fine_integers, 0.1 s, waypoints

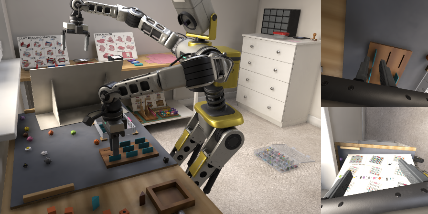R 587 -318 317, 15 0 -99, -88 -45 -13, 110. L 456 302 64, 0 0 -100, 18 -98 0, 24. Base. Camera 501 1127 551, -23 -90 -37, -97 24 1
58650,-31778,31678,-26022,16074,-1939,11000,45639,30243,6442,31257,2906,-17,2413,0,0,0

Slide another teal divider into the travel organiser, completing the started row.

58623,-31758,31695,-26044,16002,-1949,11000,45614,30136,5346,31324,2766,14,2413,-63,0,-8
